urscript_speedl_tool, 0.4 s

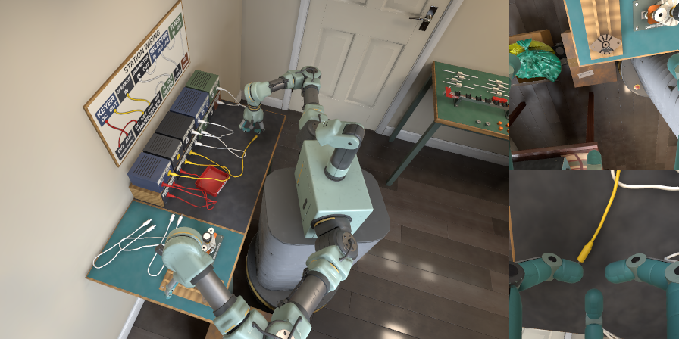R 48 1108 981, 0 100 0, -80 0 59, 24, tips 0 -20 133, 17 10 132, -17 10 133. L -119 880 221, 0 100 0, -6 0 100, 142, tips 0 82 147, 71 -41 147, -71 -41 147. Base. Camera 1190, 4 83 56, 100 -5 0

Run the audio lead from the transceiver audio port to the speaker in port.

speedl(in_tool([-0.005, 0.001, 0.128, 0.00, 0.00, 0.03]), a=5) # right
rq_move(212) # right
set_thumb([0.000, 0.000, 0.000]) # right
set_index([0.000, 0.000, 0.000]) # right
set_middle([0.000, 0.000, 0.000]) # right
speedl(in_tool([0.000, 0.000, 0.000, 0.00, 0.00, 0.00]), a=5) # left
rq_move(0) # left
set_thumb([0.000, 0.000, 0.000]) # left
set_index([0.000, 0.000, 0.000]) # left
set_middle([0.000, 0.000, 0.000]) # left
set_base([0.000, 0.000, 0.000])
